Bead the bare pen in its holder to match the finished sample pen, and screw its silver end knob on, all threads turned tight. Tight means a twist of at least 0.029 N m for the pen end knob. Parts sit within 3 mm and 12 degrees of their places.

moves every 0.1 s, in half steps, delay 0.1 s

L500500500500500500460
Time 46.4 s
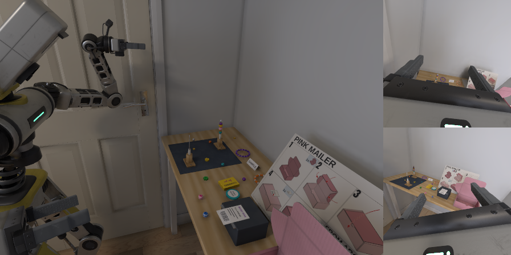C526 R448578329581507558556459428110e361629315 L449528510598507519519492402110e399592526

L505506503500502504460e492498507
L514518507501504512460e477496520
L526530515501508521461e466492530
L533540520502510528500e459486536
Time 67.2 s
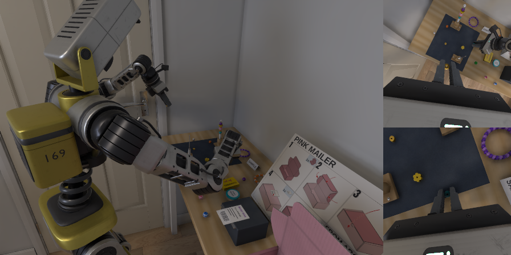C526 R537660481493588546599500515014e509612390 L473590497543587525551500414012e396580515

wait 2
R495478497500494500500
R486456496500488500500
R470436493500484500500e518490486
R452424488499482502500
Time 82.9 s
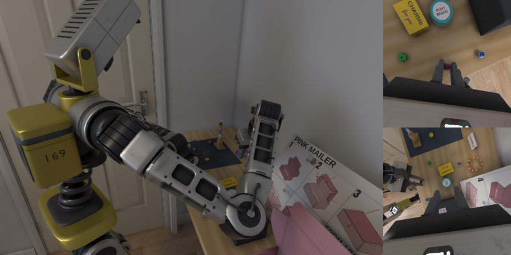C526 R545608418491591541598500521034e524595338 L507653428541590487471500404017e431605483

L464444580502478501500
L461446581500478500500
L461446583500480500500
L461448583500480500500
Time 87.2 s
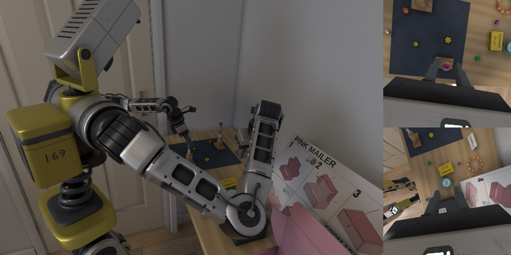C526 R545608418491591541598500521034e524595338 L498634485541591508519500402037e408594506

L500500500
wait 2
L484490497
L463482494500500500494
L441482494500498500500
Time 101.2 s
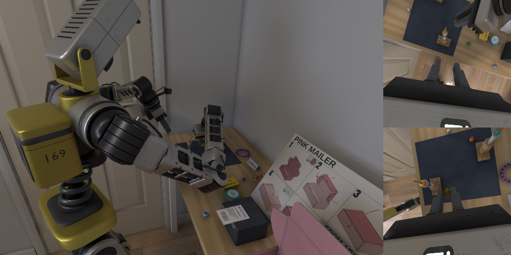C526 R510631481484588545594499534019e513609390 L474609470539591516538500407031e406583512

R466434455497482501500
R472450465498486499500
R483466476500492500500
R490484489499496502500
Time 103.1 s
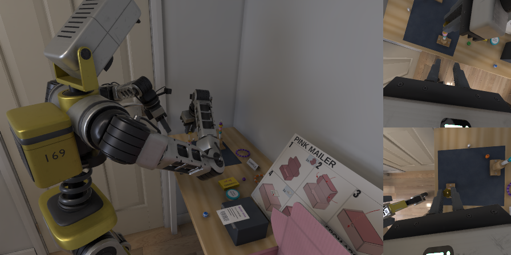C526 R496620486479589541589500546019e510604399 L474609470539591516538500407031e406582512

R500518500
R502510501
hold
R500500500
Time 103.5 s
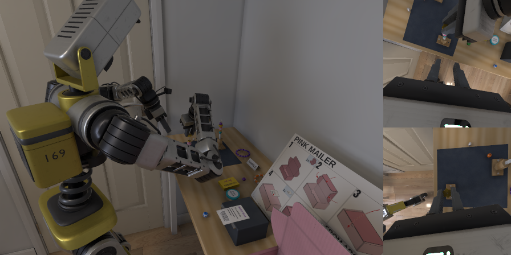C526 R496623486479588541589500546019e510605398 L474609470539591516538500407031e406582512

hold
R500502500
R501512498
R501522498
R501526498
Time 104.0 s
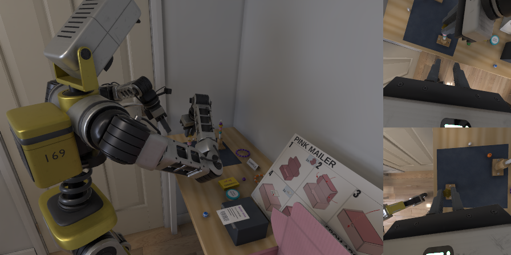C526 R496624486479588541589500546019e510606398 L474609470539591516538500407031e406582512

R501522498
R500512500
R500504500500500500519
hold
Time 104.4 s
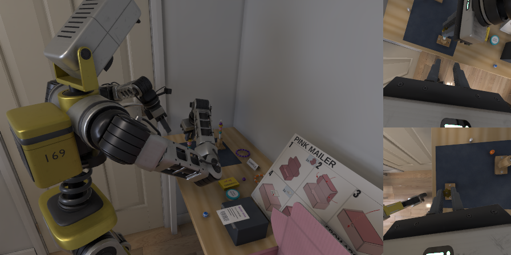C526 R496629486479588542589500546019e509608396 L474609470539591516538500407031e406582512

hold
hold
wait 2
R507490486 L499514517
R515482467500500500495e520498472 L497530539501498498500
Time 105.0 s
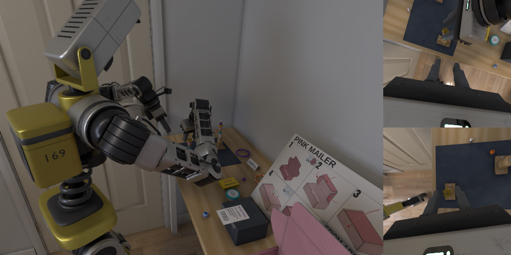C526 R496628485478588541589500546038e510608395 L474609470539591516538500407031e404583512

R528486447500504500500 L497548558501496498500
R537496431500508500500 L497560572
R542514425498514499500 L500564580501496498500
R543530423497516501500 L507562583
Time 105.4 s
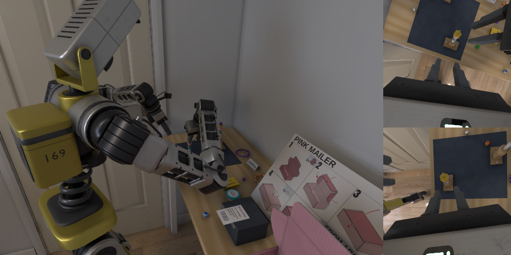C526 R502626475480588542590500543033e514609386 L473619482539590517539500408031e394586513

R548538423497518501500 L520558585501496498500
R554540428498520499500 L530552585501496498500
R564540440498520499500e505502429 L539546585501496498500
R573540453497520501500 L549542583501496498500
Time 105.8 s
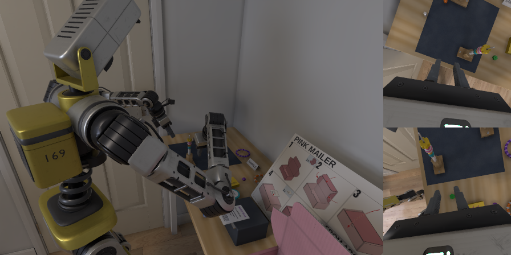C526 R515635456487589544596500528033e515613364 L477633503540590518542500409031e387589513

R583538469496520500500 L557538580501496498500
R589536485496520498500 L560534579502496496500
R592532497498518499500 L560534579502496496500
R593532504498518499500 L560534579501496498500
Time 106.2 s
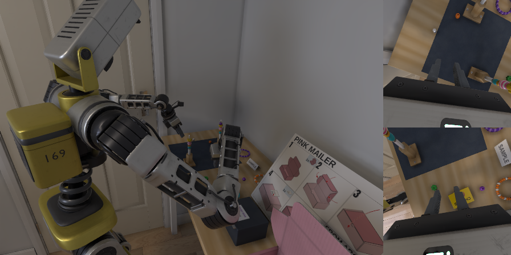C526 R534643451494590543599500513033e517612361 L489642522540589520545500411031e396591511

R589530509498518499500 L559532577501496498500
R581528507499516497500 L555530570502496496500
R562520505499512497500 L543522554
R540514504498508499500 L530514534501498498500
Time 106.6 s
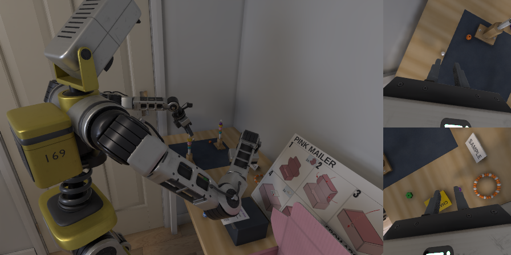C526 R551649453499591543600500502033e518610366 L499649537541589522547500412031e408592508

R519506502500504500500 L516504517
R506502501 L507500503
hold
hold
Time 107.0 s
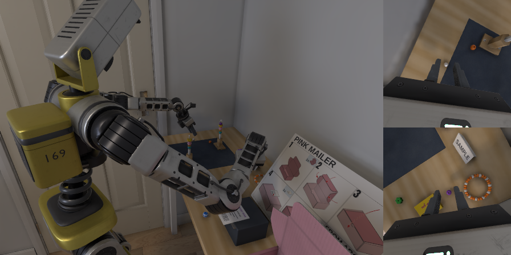C526 R557651453500591542600500498033e518609369 L503651542541588522548500412031e414591505

hold
hold
hold
R500514500 L502514501
R500528500 L502528501
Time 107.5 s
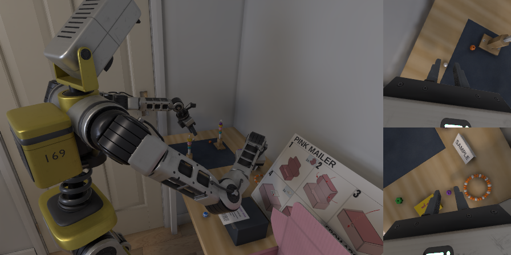C526 R557651453501591542600500498033e518609369 L503651542541588523548500412031e414591505

R500534500 L503534499
R500534500 L502532501
R498530499 L501528498
R500524500 L500524500
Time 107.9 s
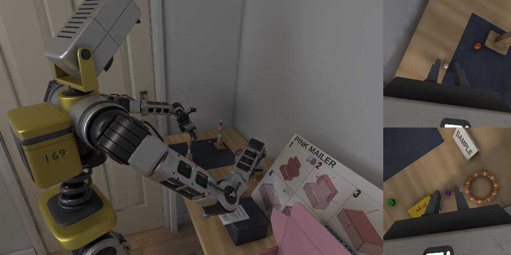C526 R557659453500591542600500498033e517611370 L504658542541588522548500412031e416594503

R500514500 L500514500
hold
hold
R500498500500500500495 L500500500500500500495
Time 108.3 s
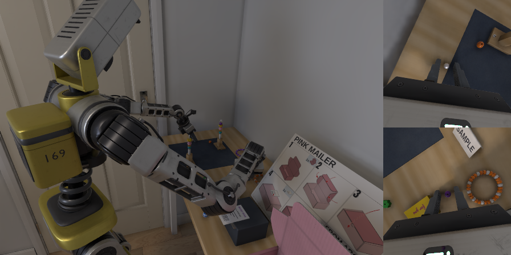C526 R556661453501591542600500498033e516612370 L504660542541588522548500412031e417595502

hold
R500500500500500500495 L500500500500500500495
hold
R500500500500500500495 L500500500500500500495
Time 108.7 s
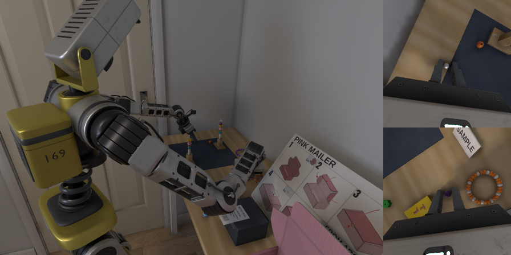C526 R556661453501591542600500498023e516612370 L504660542541588522548500412021e417595502

hold
R500500500500500500495 L500500500500500500495
hold
R500500500500500500495 L500500500500500500496
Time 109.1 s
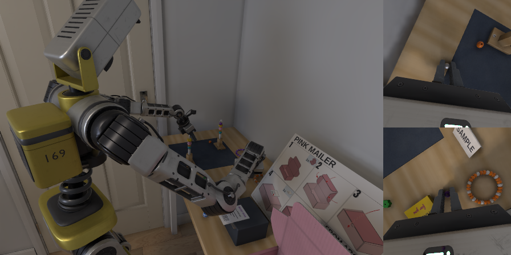C526 R556661453501591542600500498014e516612370 L504660542541588522548500412012e417595502

hold
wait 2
R492478503500494500500e509490495
R481456507500488500500
R460438514500482500500
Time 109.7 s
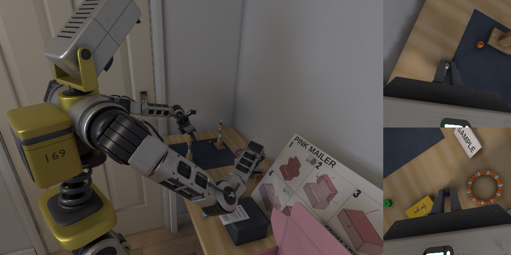C526 R556659454500591542600500500014e517611369 L504660542541588522548500412012e417595502

R438432524500476500500
R425432527500474500500
R418434528499476502500
R416436529499476502500
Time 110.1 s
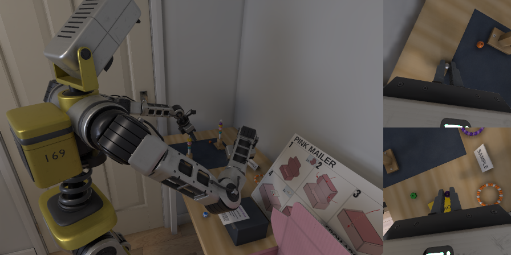C526 R543645458494591542599499516014e518609370 L504660542541588522548500412012e417595502

R416438529500474500500
R416438529500474500500e504486533
R416438529499476502500e505484540
R418440528499476502500e501484545
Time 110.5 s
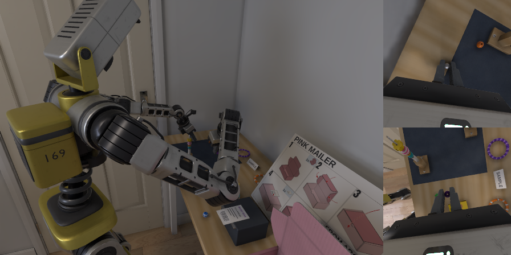C526 R524630464486591540594499535014e519607376 L504660542541588522548500412012e417595502

R424444526500478500500
R441456521500482500500
R460470514500488500500
R480484506502494501500
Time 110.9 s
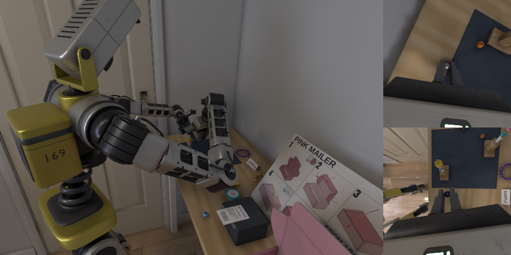C526 R507618469479591536586500551014e518603387 L504660542541588522548500412012e417595502

hold
hold
R502502501
hold
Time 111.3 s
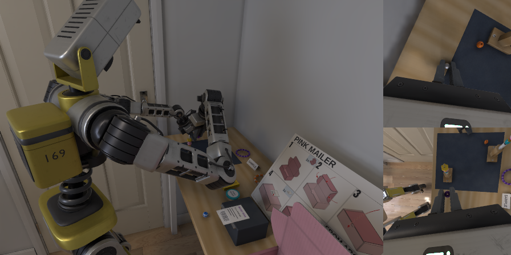C526 R505616469478591536585500552014e518603387 L504660542541588522548500412012e417595502

hold
hold
R490502517
R481504535
R475504548
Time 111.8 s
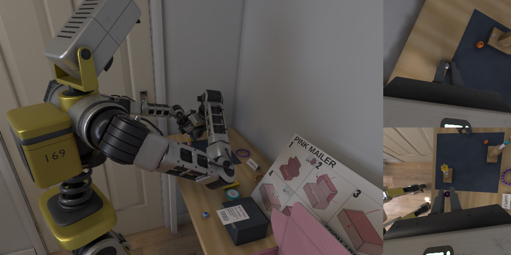C526 R505617471478590536585500552014e517603388 L504660542541588522548500412012e417595502

R473504552500500500500
R473506552
R475506548
R482512533
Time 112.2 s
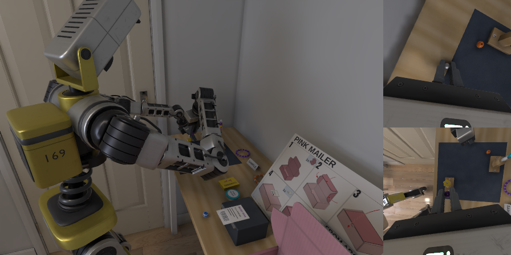C526 R499618482478591536585500552014e513602398 L504660542541588522548500412012e417595502

R489518519
R497522507
R499520502
R500512500
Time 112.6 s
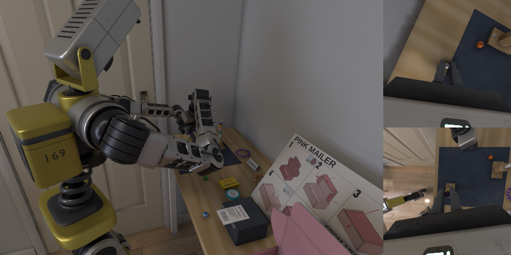C526 R496621487478591536585500552014e510602401 L504660542541588522548500412012e417595502

hold
hold
R499514497
R499526497
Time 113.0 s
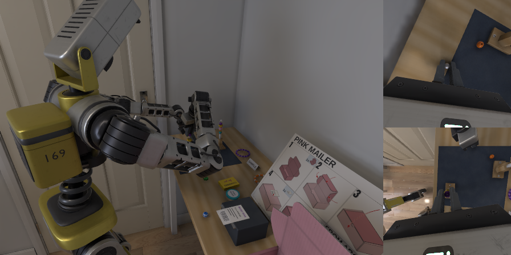C526 R496623487478591536585500552014e510603401 L504660542541588522548500412012e417595502

R501518498
R501506498500500500519
hold
hold
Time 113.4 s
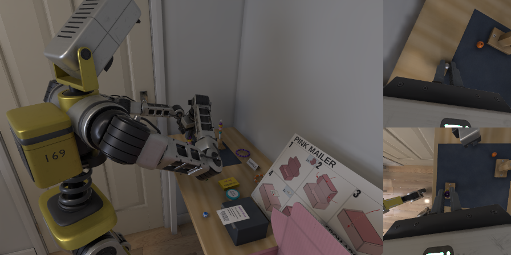C526 R496627486478591536585500552022e510604400 L504660542541588522548500412012e417595502

hold
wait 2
R509490486 L500480500
R518480471 L501454498500502500500
R528472451e528494465 L497428492500504500500
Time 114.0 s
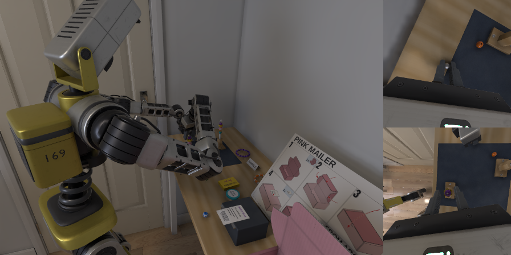C526 R496626485478591536585500552033e510604399 L504659542541588522548500412012e416594502

R533466436500502500500 L493416481
R537464427 L489412464500504500500
R539468423497502501500 L485420444499506502500
R540468421497504501500 L479434428
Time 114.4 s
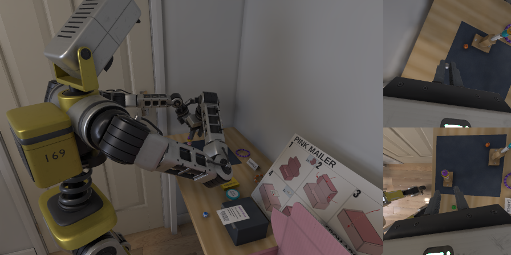C526 R504619472479590537586499551033e517604389 L503641537542588522546500411012e409589508

R540470421500504500500 L477448418500504500500
R536472424500504500500 L475454413500504500500
R533474431e526480437 L474456410497504501500
R527480448e527470444 L474458410499504502500e489486508
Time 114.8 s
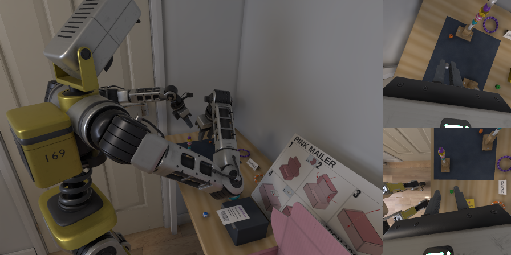C526 R514611453480591537588500548033e523602371 L497627517543588520542500409012e402586512

R518486467500502500500e515480463 L475458408500504500500
R508494484e506492483 L474460410499504502500
R503498495 L474462410497504501500
L477470409498504499500
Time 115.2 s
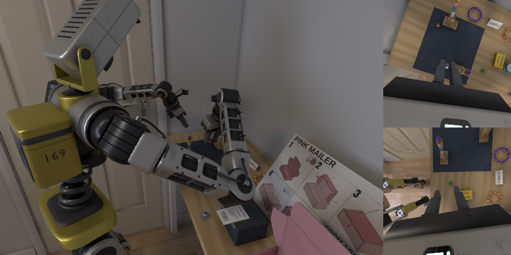C526 R517609447480591538588500547033e526599366 L492618500543588519540501408012e401583513

L476482416500504500500
L484504441499504502500
L492522470499504502500
L497520488
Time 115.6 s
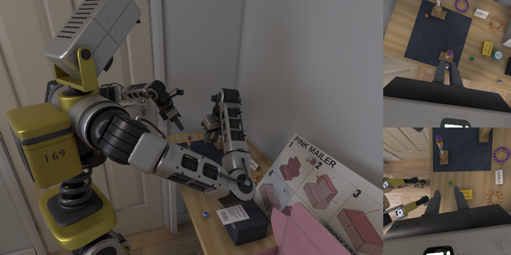C526 R517608446480591538588500547033e526599366 L487615483544588518537500407012e405584512

hold
hold
L500500500
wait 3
L519502507
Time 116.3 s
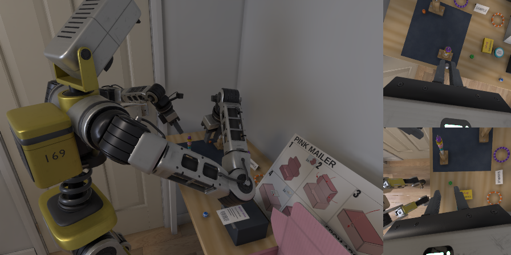C526 R517608447480591537588500547033e526599366 L487617481544588517536500407012e405585511

L535504514
L545504517
L545506517
L530512512
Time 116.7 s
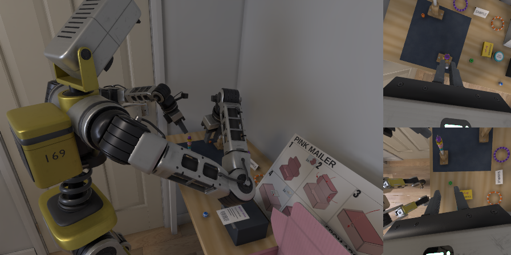C526 R517608447480591537588500547033e526599366 L495618484543589517536500407012e410585509

L513520506
L504522502
L502520501
hold
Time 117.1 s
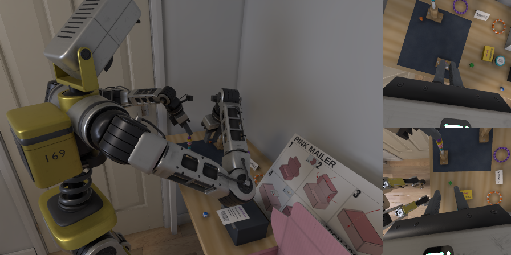C526 R517608447480591537588500547033e526599366 L498622486544588517536500407012e411586509

hold
L500502500500500500514
L500502500499500502500
L498502499497500507500
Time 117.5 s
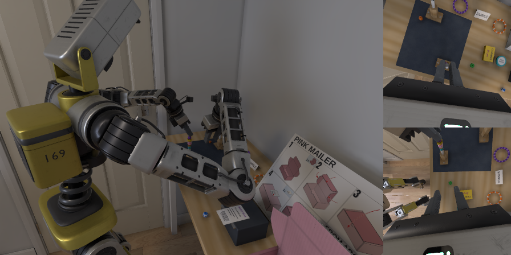C526 R517608447480591538588500547033e526599366 L498623486544588517536500407012e411587509

L498500499496500514500
L498500499492500521500
L498502499489500528500
L496502498490500531500
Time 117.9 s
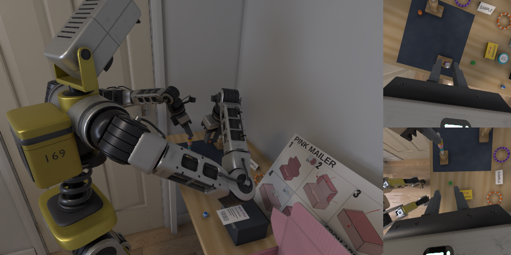C526 R517608446480591537588500547033e526599366 L497623485535593513536500407026e414585508

L496500498490500531500
L497500496488500530500
L497500496489500528500
L496500498492500523500
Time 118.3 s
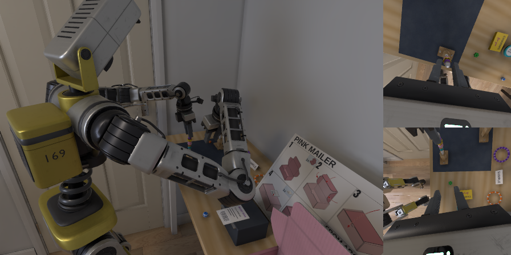C526 R517608447480591537588500547033e526599366 L497623485512599505536500407026e423582504

L498498499495496515500
L500500500498480508500
L500502500499458502500
L500502500500432500500
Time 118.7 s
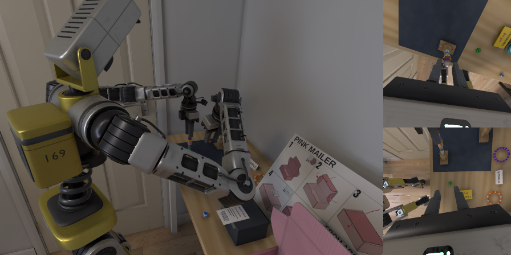C526 R517608447480591537588500547033e526599366 L497623485499600500546500411026e428581501

L499500502501412498500
L500500500501404498500
L500502500500404500500e501492503
L500502500499404502500
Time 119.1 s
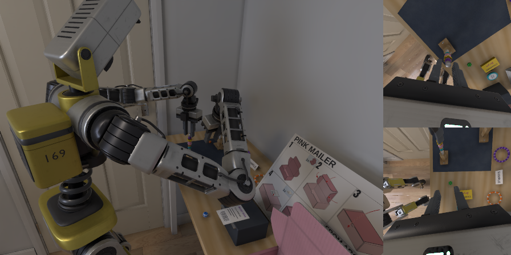C526 R517608447480591537588500547033e526599366 L496623485500600500587499451026e427582501

L499500502500402500500
L500500500500404500500
L501500498500404500500e502494501
L500502500502404501500
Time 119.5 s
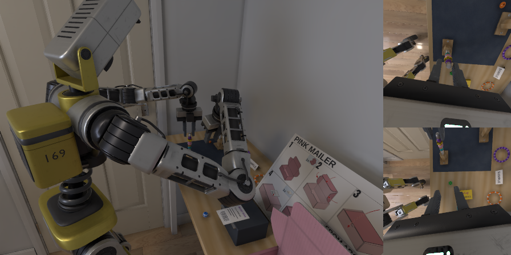C526 R517608447480591537588500547033e526599366 L496624485500600500597500522026e427583501

L500502500500406500500
L500502500500424500500
L500500500500446500500
L500500500500470500500
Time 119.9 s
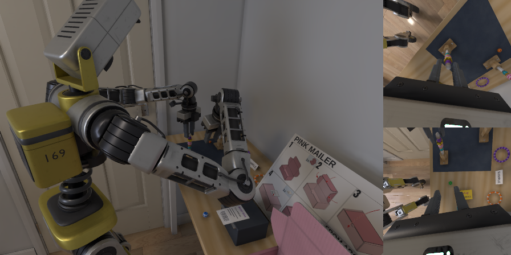C526 R517608447480591537588500547033e526599366 L496624485500600500562500578026e427583501

hold
hold
L500500500500502500495
hold
